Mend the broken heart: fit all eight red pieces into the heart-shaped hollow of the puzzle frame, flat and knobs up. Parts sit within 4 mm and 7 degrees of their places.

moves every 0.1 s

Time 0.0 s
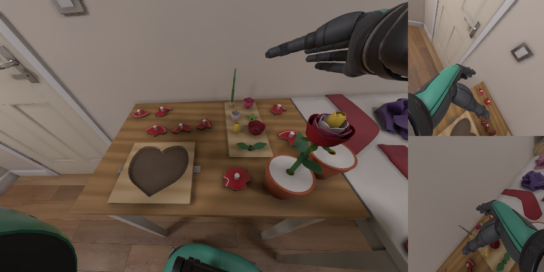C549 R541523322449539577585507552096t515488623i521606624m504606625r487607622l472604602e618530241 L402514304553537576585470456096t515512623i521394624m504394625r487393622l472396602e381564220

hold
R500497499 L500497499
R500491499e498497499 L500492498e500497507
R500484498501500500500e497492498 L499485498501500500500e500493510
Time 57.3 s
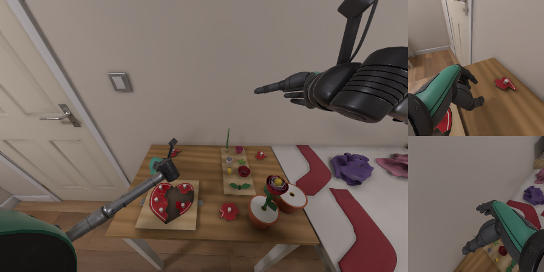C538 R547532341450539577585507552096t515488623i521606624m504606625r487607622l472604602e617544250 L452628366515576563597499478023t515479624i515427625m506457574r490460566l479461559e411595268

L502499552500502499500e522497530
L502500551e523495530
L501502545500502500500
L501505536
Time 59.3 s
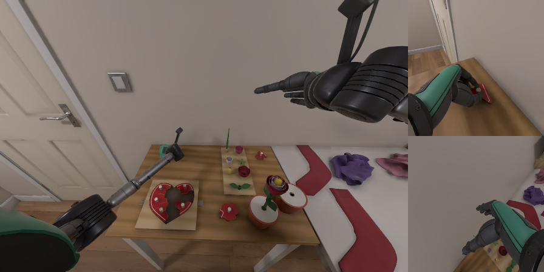C538 R547532341450539577585507552096t515488623i521606624m504606625r487607622l472604602e617544250 L454636394518576563597499474005t515469624i516441626m506456574r490460566l479461559e427593284

Lt500496500i501506500
Lt500498499i501504498
Lt500495498i501506497m501500497r500500498l500500498
Lr500500497
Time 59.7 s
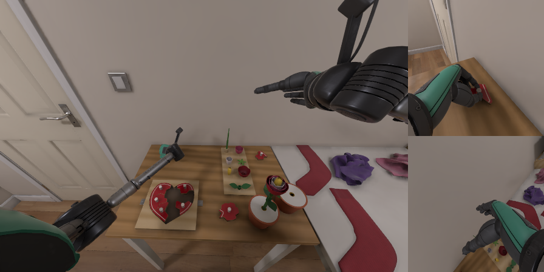C538 R547532341450539577585507552096t515488623i521606624m504606625r487607622l472604602e617544250 L454636394518576563597499474004t515469624i516444625m506456573r490460565l479461558e427593284

Lt501492499i501506499m500500497l500500497
L500499500m500500497r500500497
L500492500m500500497r500500497l500500498
L501483500
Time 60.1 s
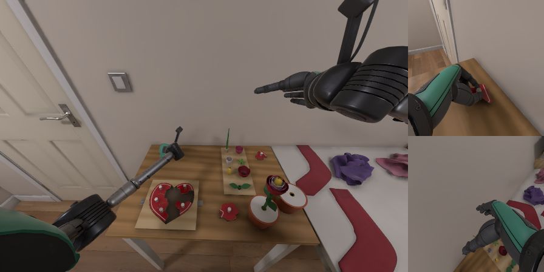C538 R547532341450539577585507552096t515488623i521606624m504606625r487607622l472604602e617544250 L454635394518576563597499474003t515467625i516443626m506456569r491460561l479461556e427593284

L504476499500503500500i501508497m500500497r499499498l500499498
L508474497500506500500e488495500
L516481493500512500500e485495497
L522489490500517500500
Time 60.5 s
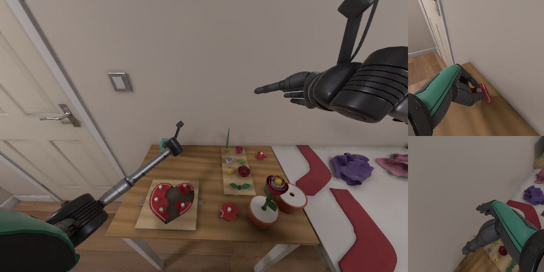C538 R547532341450539577585507552096t515488623i521606624m504606625r487607622l472604602e617544250 L460625392526576560592499462003t515468625i516443626m506456567r490459559l478460554e423592283

L524496487500519499500
L524499486500520499500i501506498r500499499
L523500485500520500500
L522499483500520500500
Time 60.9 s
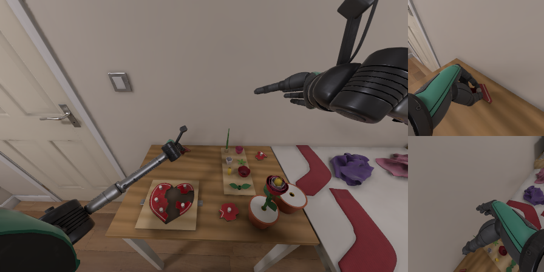C538 R547532341450539577585507552096t515488623i521606624m504606625r487607622l472604602e617544250 L471625385542576550577499437003t515468625i517443626m506456567r490458559l478460554e416591279

L520499481500520500500
L518500480500520500500e480491494
L517499479500519499500e479489495
L516499477499519499500
